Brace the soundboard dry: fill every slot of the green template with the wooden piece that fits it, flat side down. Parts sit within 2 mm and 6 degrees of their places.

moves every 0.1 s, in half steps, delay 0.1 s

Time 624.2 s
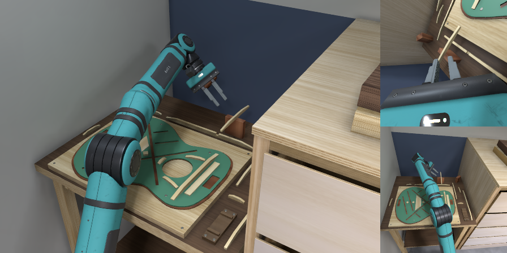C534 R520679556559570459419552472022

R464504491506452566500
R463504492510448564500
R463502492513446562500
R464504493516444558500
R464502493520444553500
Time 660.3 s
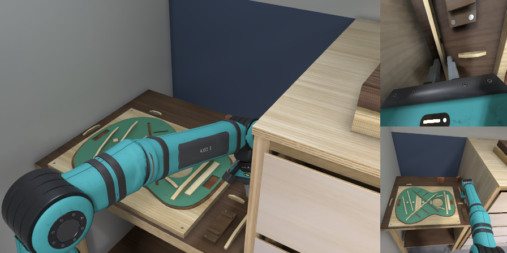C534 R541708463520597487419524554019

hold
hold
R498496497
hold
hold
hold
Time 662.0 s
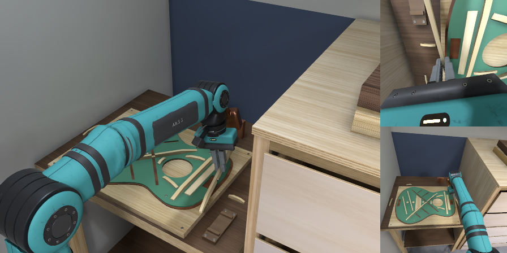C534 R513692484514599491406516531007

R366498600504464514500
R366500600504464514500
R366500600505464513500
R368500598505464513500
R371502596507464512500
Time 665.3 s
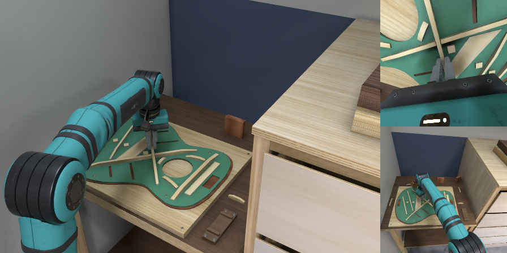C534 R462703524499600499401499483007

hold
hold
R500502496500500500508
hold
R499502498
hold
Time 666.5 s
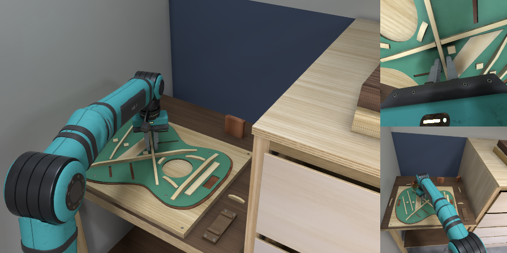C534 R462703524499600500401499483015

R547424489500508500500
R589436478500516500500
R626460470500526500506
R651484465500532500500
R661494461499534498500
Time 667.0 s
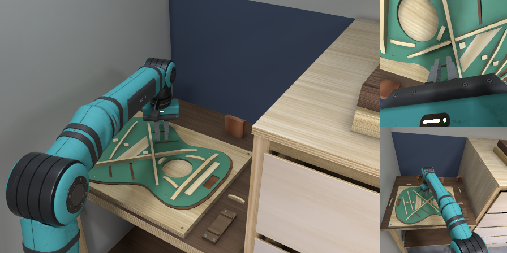C534 R474691521499600500400499492017

R662498460499536498500
R662498460501536497500
R663498462501536497500
R663498462501536497500
R663498462499536498500
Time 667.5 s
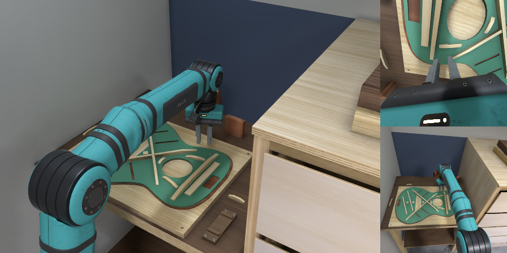C534 R508691513499600500402499517021

R662502463499536498500
R659508462499534498500
R654518463498532497500
R636532467498528497500
R610542475501522497500
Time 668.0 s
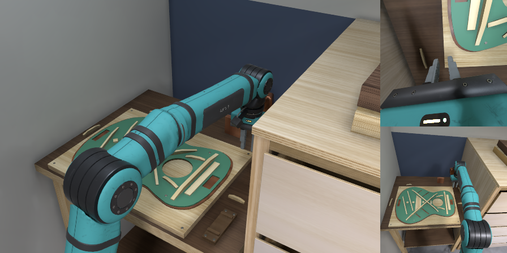C534 R541692506499600500409499542021

R572544484501514497500
R536538490
R513524495
hold
hold
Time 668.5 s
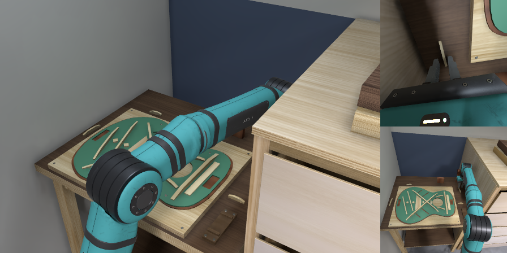C534 R557700502500600500414500551021

hold
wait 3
R496496500
hold
hold
hold
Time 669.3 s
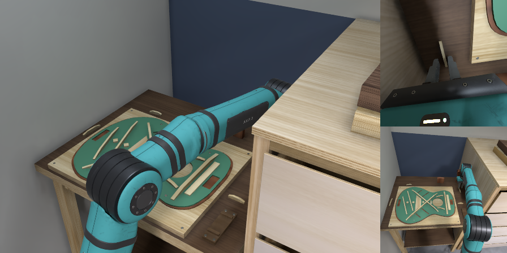C534 R557701502500600500414500551021

hold
R497510499
R497524499
R497536499
R497536499
R498528497
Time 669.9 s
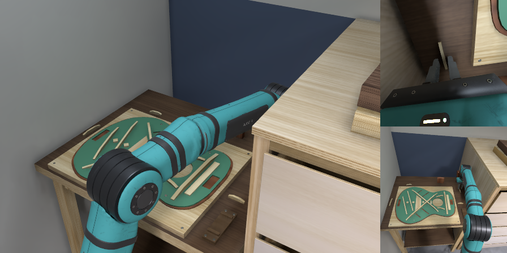C534 R557706502500600500414500551021

R498518497
hold
R497502499
R497498499
hold
hold
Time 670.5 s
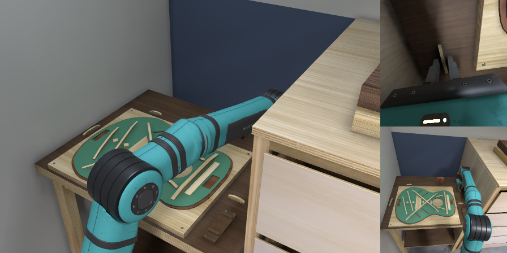C534 R557709502500600500414500551021

R497496499500500500479
hold
hold
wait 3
R496484498
R489468497
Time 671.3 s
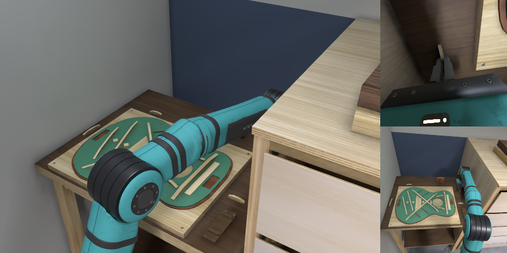C534 R557709502500600500414500551006

R462444494500494500500
R429430493500488500500
R394432493500480500500
R368444492500474500500
R352466489500470500500
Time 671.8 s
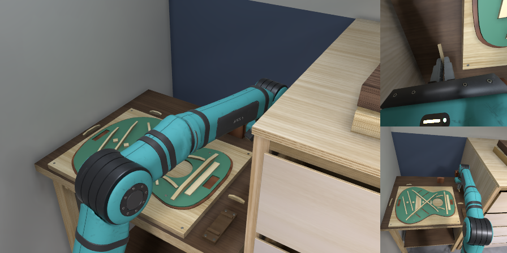C534 R547699502500600500411500546006

R345478489501468502500
R344488487501468502500
R345494489501468502500
R342498488500468500500
R342498488498468501500
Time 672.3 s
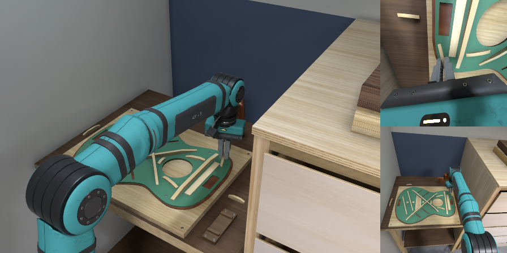C534 R516694500501600500403500525006

R342498488499468503500
R342498488501468502500
R343498490501466502500
R342496488501466502500
R343498490501468502500
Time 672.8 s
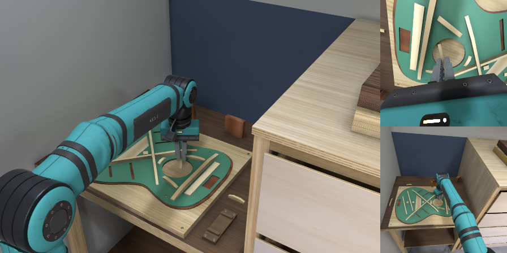C534 R480694498501600500400501498006

R348502490499470503500
R364510489499472503500
R387520492499478503500
R423526494501486502500
R456526496
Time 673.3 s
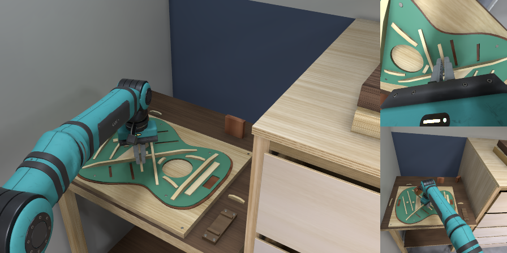C534 R454696496500600500402500479006

R482520497
hold
hold
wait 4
R502498499
hold
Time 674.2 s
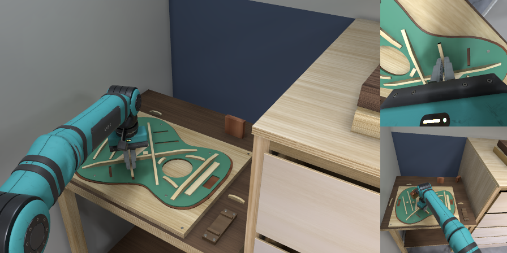C534 R448700496500600500403500477006

hold
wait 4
R501504497
R501512497
R499516498
R499514498
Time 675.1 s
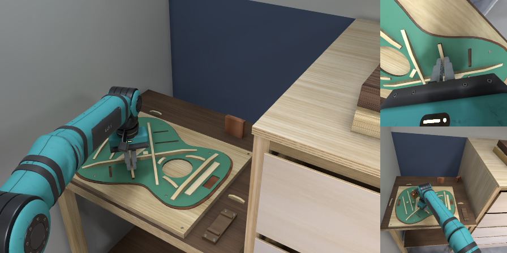C534 R448702496500600500403500477006

R499512498
R501508497
R499506498
hold
R499500498
hold
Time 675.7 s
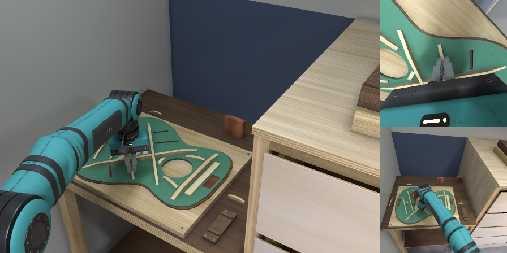C534 R448703496500600500403500477006

hold
R499500498500500500510
R499500498500500500508
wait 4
R501482497
R497466502500502500500
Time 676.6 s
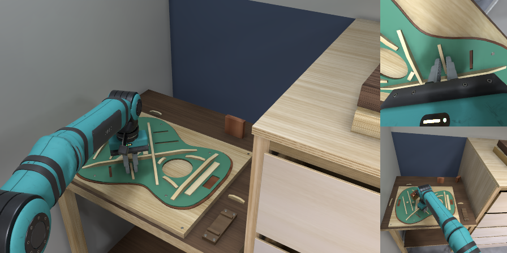C534 R448704496500600500403500477014

R476452530502512503500
R452452565504524507500
R428464603506538510500
R414480622508548514508
R404490633507554517500
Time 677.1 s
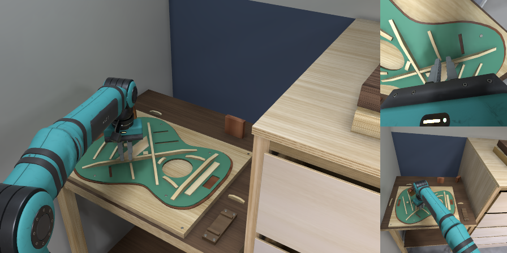C534 R442696504497600502401497488014

R402496637507556519500
R400496638505558520500
R401498639505558520500
R400498638505556520500
R405500635503554521500
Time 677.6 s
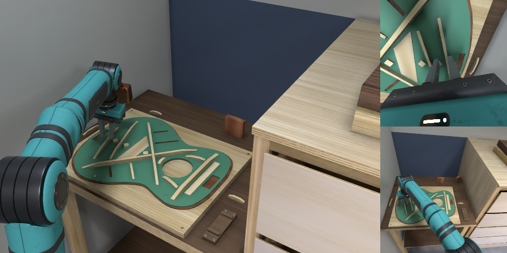C534 R422695533487599509405485528022

R415508620503548521500
R429518600501540518500
R451524566503526512500
R473526537501514506500
R489518513
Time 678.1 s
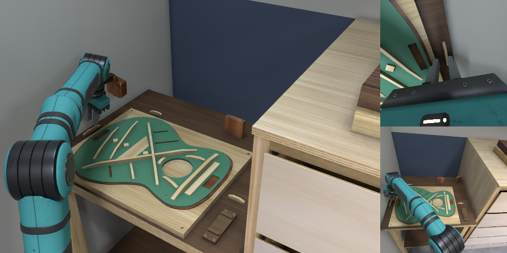C534 R405698557479597515421474556022

hold
hold
R502498499
hold
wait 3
R503496498
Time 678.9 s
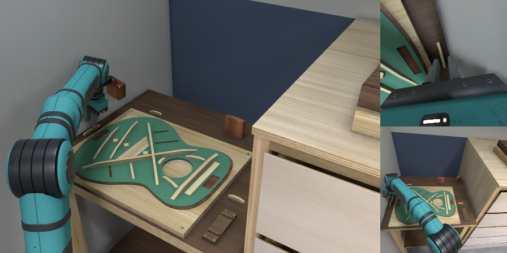C534 R404700559478596516423473558022

hold
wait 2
R501512497
R501524497
R501536497
R501534497
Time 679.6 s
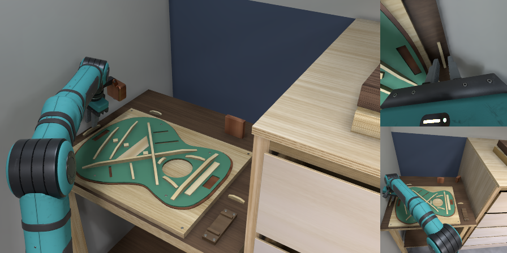C534 R404702559478596516423473558022

R501528497
R501518497
R501510497
hold
hold
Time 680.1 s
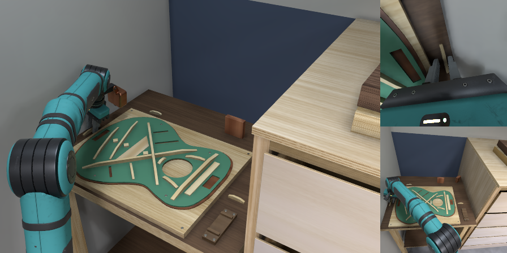C534 R404708559478596516423473558022

hold
R502496499500500500485
hold
hold
hold
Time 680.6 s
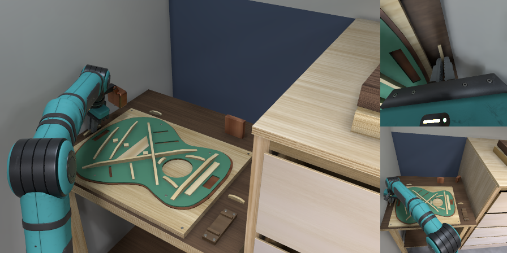C534 R404708559478596516423473558007

hold
R501498497501500502497
hold
hold
R501498497500500500507
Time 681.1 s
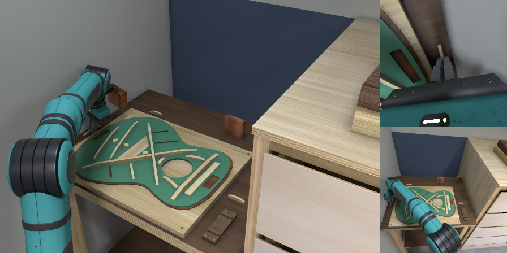C534 R404708559478596516423472558006

hold
hold
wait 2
R503482498
R510466494500502500500
R538442485496510498500
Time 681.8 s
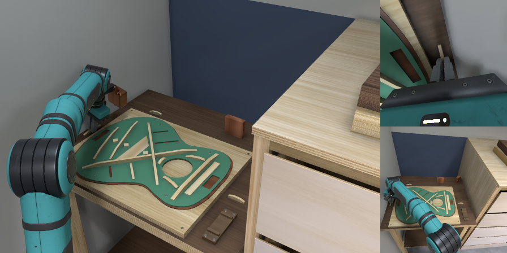C534 R404707559478596516423472558006

R571430470492518498490
R606432459488530495500
R633444450484540493500
R646464445481546491500
R653482440481550491500
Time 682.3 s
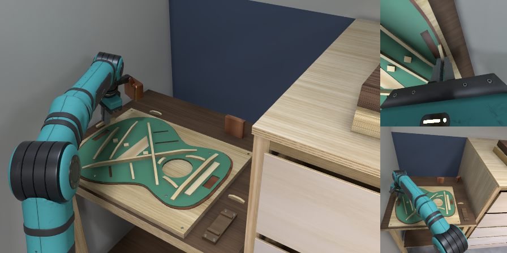C534 R425695551484598512437480575006

R656492438481550488500
R656496438483550487500
R657498440483550487500
R651502441485550486500
R636512448487544486500
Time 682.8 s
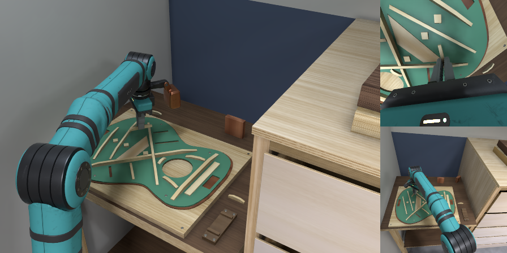C534 R454694540493600505464493593006

R613520455490536487500
R577528469493522492500
R543528482
R518520492
hold
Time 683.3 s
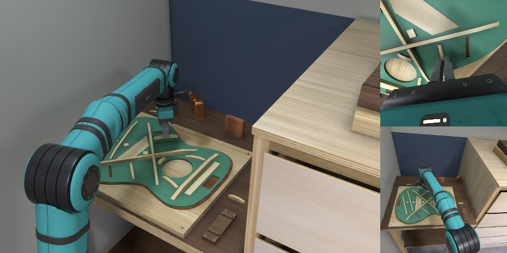C534 R473699533499600500483500599006

R501502497
hold
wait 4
R497498499
hold
hold
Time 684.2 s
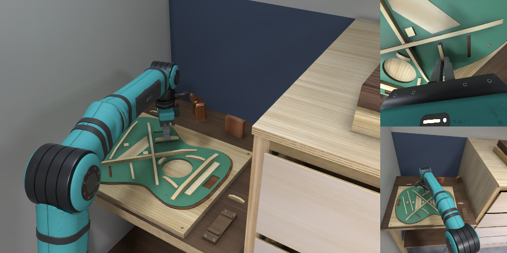C534 R473700533500600500483500599006

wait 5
R499504498502502499500
R497512499
R496514498
R499514498502500499500
R499510498
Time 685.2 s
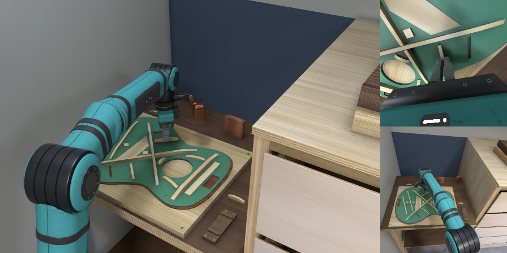C534 R473702533500600501484500599006

R499508498
R499504498
hold
hold
R499500498500500500510
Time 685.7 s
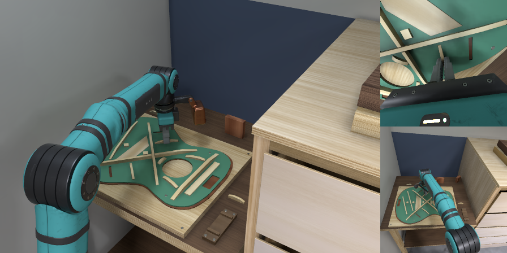C534 R473703533500600501484499599006

R499500498500500500508
hold
hold
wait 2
R501482497
R499468503
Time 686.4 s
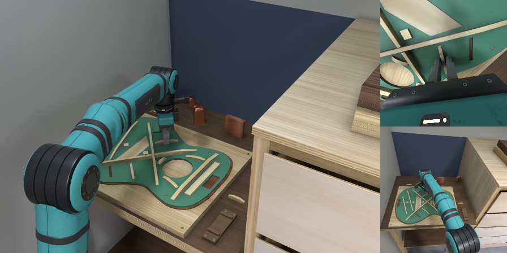C534 R473704533500600501484499599014

R493452523500508500500
R485450553500516500500
R476464593500530500500
R469480625498540501507
R462492645498548501500
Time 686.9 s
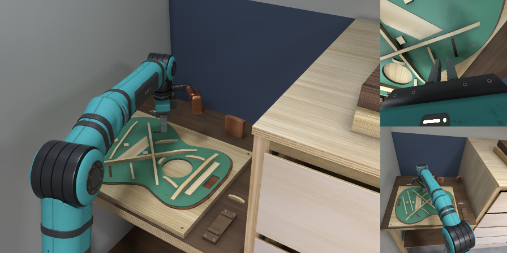C534 R471695543500600501495499600014

R460498653498552501500
R458500654500554500500
R459502652500552500500
R463510635501546502500
R471520612501538502500
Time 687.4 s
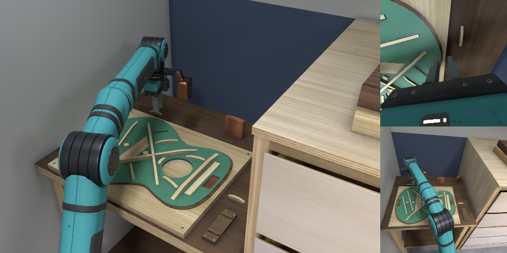C534 R463695575501600500532500595021

R481526574501526502500
R489528541
R495518515
R498508504502500499500
hold
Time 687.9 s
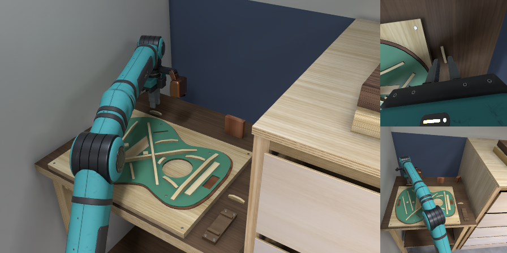C534 R459701588500600500545500589021

hold
hold
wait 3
R503498498
hold
hold
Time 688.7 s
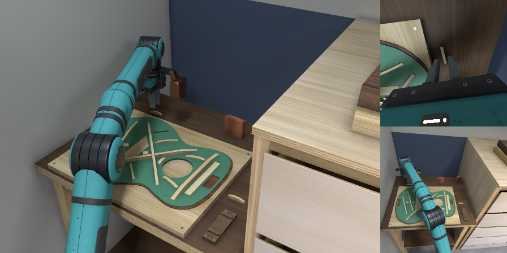C534 R460701588500600500545500589021

hold
hold
R499510498
R499524498
R499534498
R501534497
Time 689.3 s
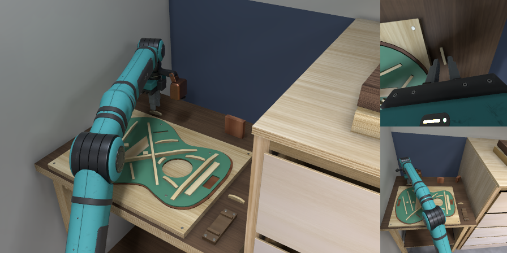C534 R460704588500600500545500589021

R501528497
R501518497
R501510497
hold
hold
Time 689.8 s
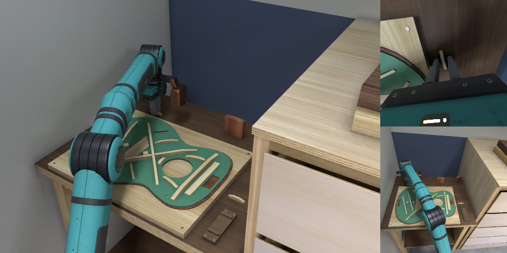C534 R460709588500600500545500589021

hold
R499496498500500500479
hold
hold
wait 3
R500484496
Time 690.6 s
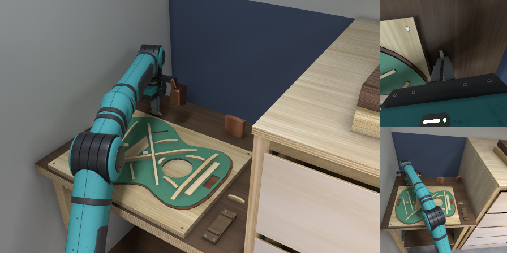C534 R460709588500600500545500589006

R498468489500498500500
R491446466500484500500
R483436440500466500500
R475436417500448500500
R471446403500436500500
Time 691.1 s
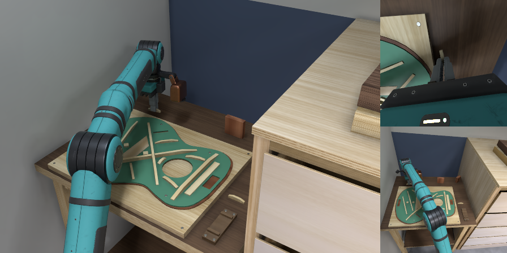C534 R458701582500600500534500594006

R470464397500428500500
R471476394500426500500
R471484394500424500500
R471490394500424500500
R470494393500424500500
